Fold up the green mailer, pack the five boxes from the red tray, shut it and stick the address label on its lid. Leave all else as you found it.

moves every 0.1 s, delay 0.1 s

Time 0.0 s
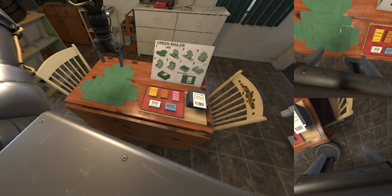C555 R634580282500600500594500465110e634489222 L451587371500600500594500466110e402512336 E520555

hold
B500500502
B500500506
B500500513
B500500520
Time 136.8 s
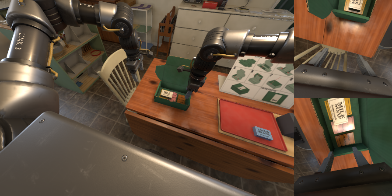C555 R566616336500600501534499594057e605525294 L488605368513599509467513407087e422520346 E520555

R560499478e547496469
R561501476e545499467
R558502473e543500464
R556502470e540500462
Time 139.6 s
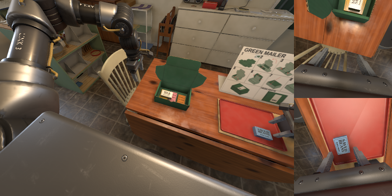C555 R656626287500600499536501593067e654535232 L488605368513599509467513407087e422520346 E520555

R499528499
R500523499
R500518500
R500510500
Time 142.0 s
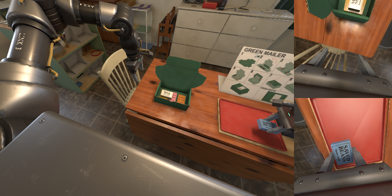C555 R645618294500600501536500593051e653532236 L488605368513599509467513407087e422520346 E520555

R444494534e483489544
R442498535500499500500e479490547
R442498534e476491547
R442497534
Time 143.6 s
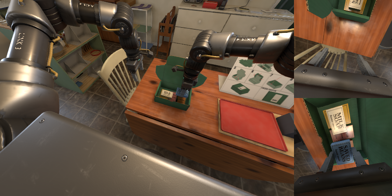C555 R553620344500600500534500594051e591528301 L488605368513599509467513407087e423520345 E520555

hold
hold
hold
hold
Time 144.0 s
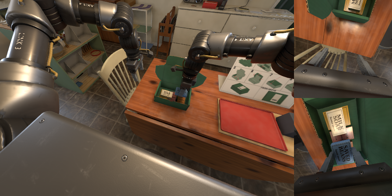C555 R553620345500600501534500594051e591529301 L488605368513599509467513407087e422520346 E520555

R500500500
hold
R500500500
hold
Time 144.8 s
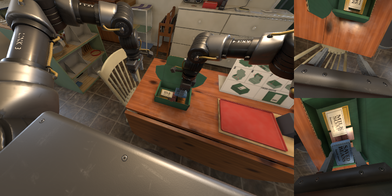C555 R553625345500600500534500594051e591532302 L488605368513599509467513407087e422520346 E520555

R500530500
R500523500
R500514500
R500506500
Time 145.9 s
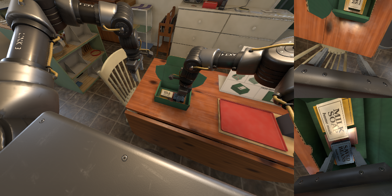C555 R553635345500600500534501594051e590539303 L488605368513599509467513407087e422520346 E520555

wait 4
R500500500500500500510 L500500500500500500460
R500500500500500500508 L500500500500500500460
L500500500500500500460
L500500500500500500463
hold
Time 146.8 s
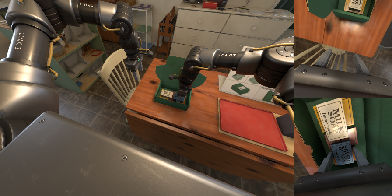C555 R553635345500600500534501594059e590539303 L488605368513599509467513407051e422520346 E520555

hold
hold
hold
R500498500
R500490500
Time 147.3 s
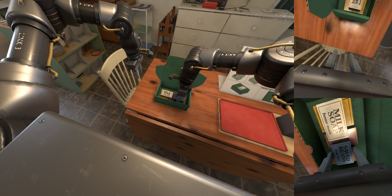C555 R553635345500600500534501594059e590539303 L488605368513599509467513407036e422520346 E520555

R502479498500499500500
R508464493500497500500 L500499499
R517453487500494500500
R529454479500489500500
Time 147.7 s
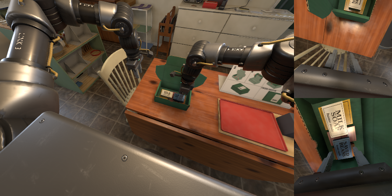C555 R555624343500600500531500595059e595530300 L488605368513599509467513407036e422520346 E520555

R538462475500482500500e536464473
R541469480500471500500e532468473
R538472487499462500500
R536475494499455500500
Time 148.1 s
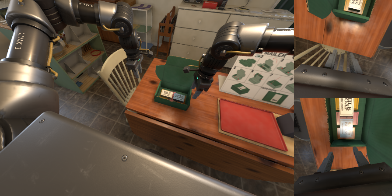C555 R570609335500600501499499600059e608517289 L488605368513599509467513407036e422520346 E520555

R535476498500452499500
R534477500500450499500
R529478502500451499500e502477485 L502496501500500499500
R520480506500451499500e494479490 L511480503496501492500
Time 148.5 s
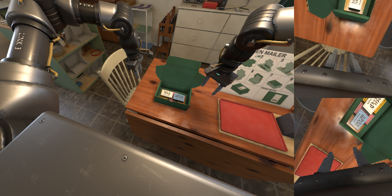C555 R585599334500600500435500576059e612507281 L488605368513599509467513407036e422520346 E520555

R511481511501450499500e488482496 L520464506492502484500
R504483513501450498500e490490500 L523456508491502480500
R502484515501450498500e490493502 L524456509490501480500
R502486515501450498500e491496503 L529461509490501481500
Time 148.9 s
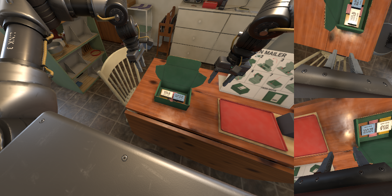C555 R589591338501600502401501514059e608502281 L496590371534594499467510406036e416519344 E520555

R502487517501450498500e489497505 L536468509489501482500
R498491520500450499500e484502511 L543477510489502484500
R492496523497450500500e474505518 L547482511489502485500
R488501527495451500500e463510525 L547485511488501486500
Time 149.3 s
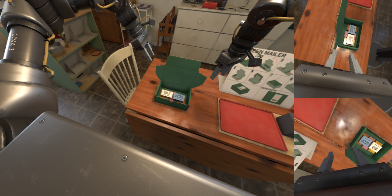C555 R589586346501600503417502445059e601502285 L511577375556581483467503406036e424522347 E520555

R487506526495456500500e461516527 L545489508489501487500
R491518516497473500500e480520519 L537505501494501492500
R497528505e500520511 L530518493
R501531499500498500500e509519506 L524521490
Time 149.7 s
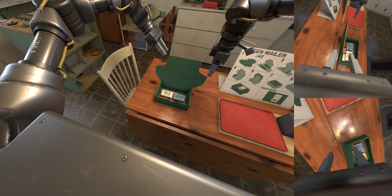C555 R585591354501600497454498411059e592510293 L529577376566570473465496406036e436528350 E520555

R501526498 L518518492
R500515499 L509510496
hold
hold
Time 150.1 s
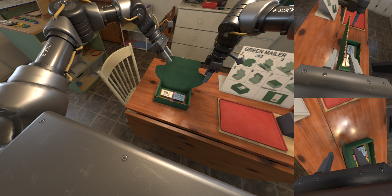C555 R585600354501600497455498411059e593514295 L535582374566570473465497406036e437532351 E520555

hold
hold
R500500500
R500500500
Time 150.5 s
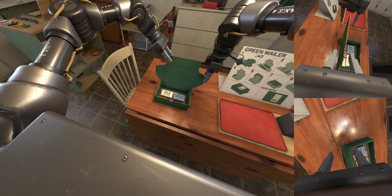C555 R585600354501600497455498411059e593514295 L535582374566570473466497406036e437532351 E520555

hold
hold
R501500499501500500460 L500500500500500500464
R501499499501501500460 L500500500499499499500
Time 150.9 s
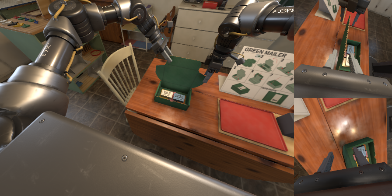C555 R585600354501600497455498411059e594514295 L535582374566570473466497406036e437532351 E520555

R500499500501501500460
R499499500500500500460 L499499500501499499500
R499500500500500500466 L499499500502500499500
L500499499503500499500
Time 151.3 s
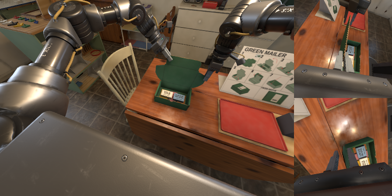C555 R585600354501600498454499411019e595514294 L534583374567569474467497406003e436533351 E520555

L500499498506500498500
L499500496512500496500
L498501494519500493500
L497502492526500490500
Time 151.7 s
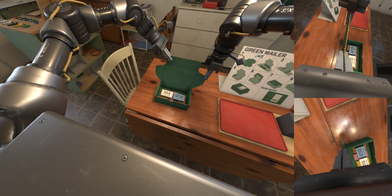C555 R585600354501600498454498411002e594514294 L534583373571569483467511406002e428534351 E520555

L497503491532500489500
L497505491535501487500e463516494
L497506491536501487500
L497508491537501487500
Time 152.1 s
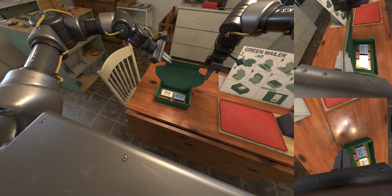C555 R585600354501600499454499411002e595513294 L533584370581557514473557423002e414541349 E520555

L498509492537501486500
L499510494536501486500
L500510495533501487500
L500509497528501489500e494553490
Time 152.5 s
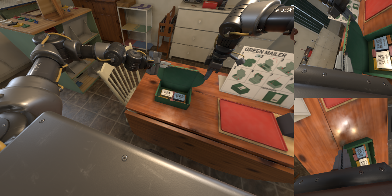C555 R585600354502600498454499411002e595513294 L532587367589527537487592464002e406563346 E520555

L500508498522501492500
L501505499513501495500
hold
L501501500
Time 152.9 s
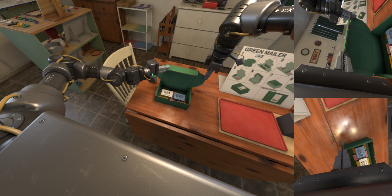C555 R585600354502600498454499411002e595513294 L531590366591507541496599490002e405574343 E520555

hold
L501501499500500500538
L500500498498500500500
L500499498494501501500
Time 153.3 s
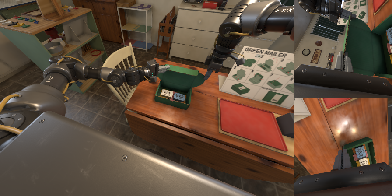C555 R585600354502600499454499411002e595513294 L531590366591508542496599489013e405574343 E520555

L500496499484501505500
L499492500475501509500
L496488501472501511500e503441508
L491487501473501512500e501443505
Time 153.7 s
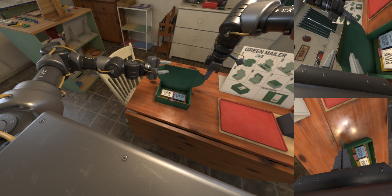C555 R585600354501600498454499411002e594513294 L531587366589529535486591460040e405558346 E520555

L480482502479503515500e495444498
L469478503487507520500e492444493
L465481506502514526500e498446492
L468486511515521530500e508446493
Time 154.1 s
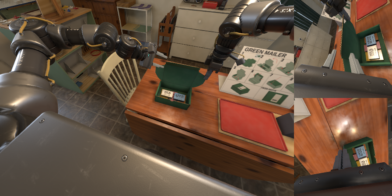C555 R585600354501600498454499411002e595514294 L520579367580557520459575449040e403536344 E520555

L474491514522527531500e519452496
L478493514524530530500e526457497
L486497512523535526500e530464498
L493501510520540522500e535471500
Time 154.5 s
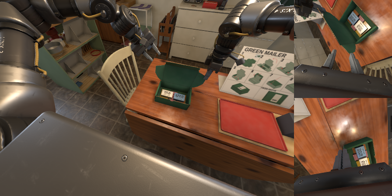C555 R585600354501600498454499411002e594514295 L510576373558581513419558499040e412518342 E520555

L498505508517542520500e538475500
L500505508517543519500e542475499
L501505508516543518500e545475496
L501505507515543518500
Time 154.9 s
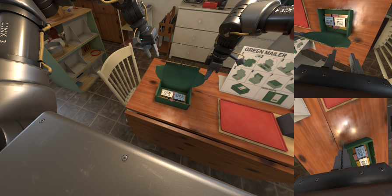C555 R585600354501600498454499411002e594514294 L510578376539592504425529560040e428507342 E520555

L503507506513545517500
L506509505510545515500
L508512504508546515500e552494494
L509513504507546515500e553503496
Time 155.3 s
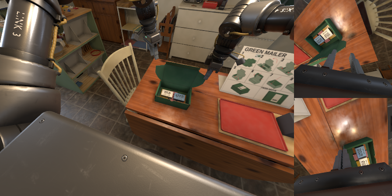C555 R585600354501600498454499411002e594513294 L512582379518598500475504597040e449501339 E520555

L511514504507547515500e552509496
L510515504506544514500e546513496
L506523502503528509500e527517501
L502532501501510503500
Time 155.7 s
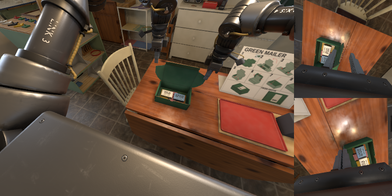C555 R584600354501600498454499411002e594514295 L515589380500600503532497595040e467507338 E520555

L500533501
L500527501
L501516500
hold
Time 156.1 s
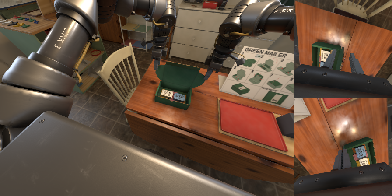C555 R585600354501600498454499411002e594514294 L516600380500600503533497594040e467513341 E520555

hold
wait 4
L499499499
hold
hold
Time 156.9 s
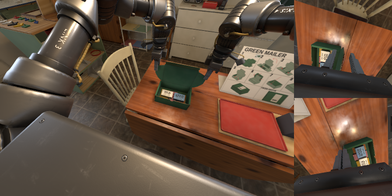C555 R585600354501600498454499411002e594514294 L516600380500600503533497594040e467513341 E520555

hold
R500500501501499500500 L499499500499497501460
R500500502502499500500 L499499499499494501500
R499500501502501500500 L499500498499493501500
R498500499501505500500 L499500497499492500500
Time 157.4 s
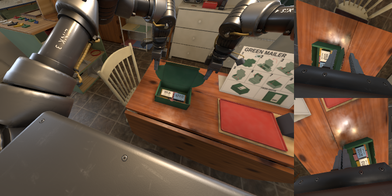C555 R585600354502600499455500411002e595513294 L515600380499600502528498596023e467514341 E520555

R497500496501512500500 L499500495500487500500
R495500494501519501500 L498501492500481500500
R492500491501525501500 L499501488500473500500
R490500490501530501500 L500501485501468499500
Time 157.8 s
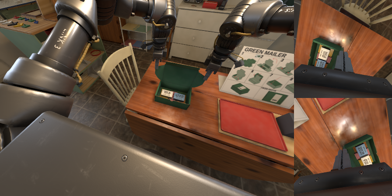C555 R583600352502600500437501422002e598514293 L515600377499600501506499600002e465514342 E520555

R488500490501533501500 L502501483501465499500
R486501490502535501500 L504501483501463499500e494501502
R485501491503536501500e506500497 L507502483501463498500e496498500
R484501492504535501500e504497497 L508502482502463497500e496500501
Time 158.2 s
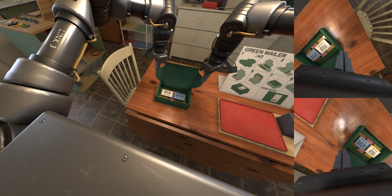C555 R578601348502600502408503460002e602515292 L516600371500600503456497590002e461515343 E520555

R483502493505534501500e505500497 L509503482503464496500e497500500
R483503493507533501500e507504498 L510504483505465495500e498498499
R483505493510531501500e509506498 L510506483507468493500e496500501
R484507492512527501500e507501497 L508508483509472492500
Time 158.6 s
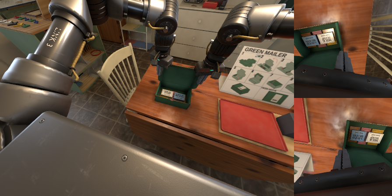C555 R571601345504599510400503509002e604516291 L519601364503599511417496556002e460514343 E520555

R486509491515522500500e504496496 L506511483512477490500
R488512489518517499500e501498498 L503513484515483489500
R491513488518510498500e500502501 L500515485516490491500
R493514488517504496500 L497516486516497493500
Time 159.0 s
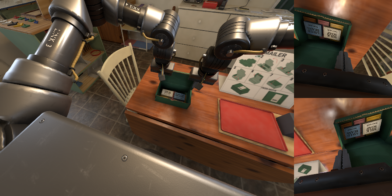C555 R566606341511594532407498538002e605516290 L521606357511594532404501528002e460516344 E520555

R496515489517501495500 L496517488516500494500
R496516490517500494500 L497518489517500494500e530503493
R496515491516500494500e469505516 L497518491516500495500e540500487
R497514493514500495500e459501516 L497517492514500495500e546500482
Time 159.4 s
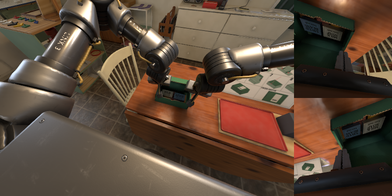C555 R564612337519581555408496539002e596519296 L520612353519581556404504527002e472518341 E520555

R498511495511499496500e461500513 L497513494510501497500e541502482
R498508497507499497500e469500509 L498510496507501498500e531503486
hold
hold
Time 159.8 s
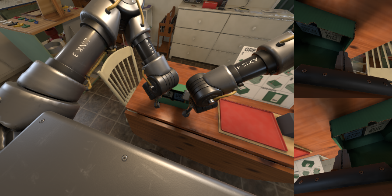C555 R564617335523571567407495537002e583519301 L519616351524570567404505528002e485519335 E520555

hold
L498504498499501502540
R499500500500500500500 L497504496498503504540
L495504492494503505540
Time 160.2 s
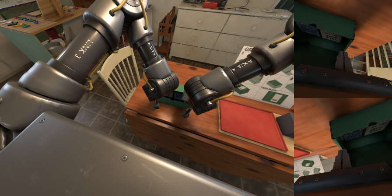C555 R563617335523571567407495537002e583519300 L519617350523571567404504529012e485519335 E520555

L494500491490502505540
L494498488487502506500
L491496488486501504500
L479493499490496491500
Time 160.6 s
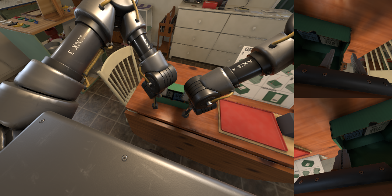C555 R563617335523571567407495537002e583519300 L517617346519581555405501532059e474515339 E520555

L467489512494490477500
L470490518492484472500
L481492518487481474500e412518514
L495493517483480477500e427518506
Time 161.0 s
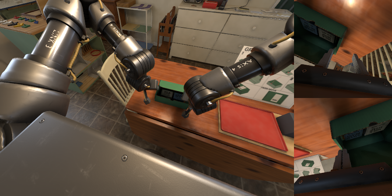C555 R564617335523571567407495537002e583519300 L506613350535580549407533514059e440520348 E520555

L504493515481480479500e444518501
L513496515480479479500e462520501
R501500500 L521499517480479479500e478521502
L532502520480478480500
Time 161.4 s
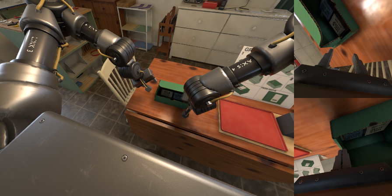C555 R563617335523571567407495537002e583519300 L509611357547579539423559474059e423528349 E520555

L538506520482479481500
L530512511489487488500
L517516502
L507516498499499499500
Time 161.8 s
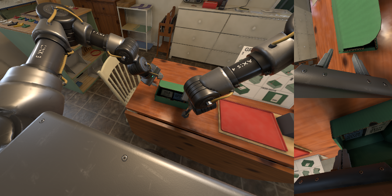C555 R563617335523571567407495537002e583519300 L521615364555576535446564445059e427537351 E520555

L502515498500500500500
L500515499
L500513500
L500512500
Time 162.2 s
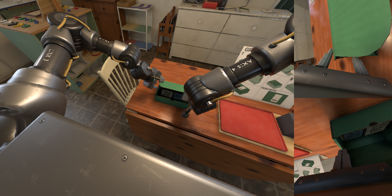C555 R564617335523571567407495537002e583520301 L522619363555576535447565445058e428541352 E520555

hold
hold
R501501500499499499520
R501502498497497499500
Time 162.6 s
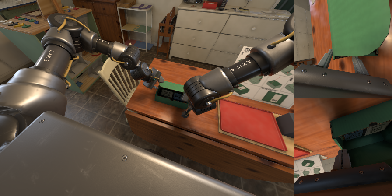C555 R564617335523571567407495537002e583520301 L522620364556575535447565445058e427541352 E520555

R500502494493497500500
R498501491489498502500
R497499488486498503500
R500497487486499506500
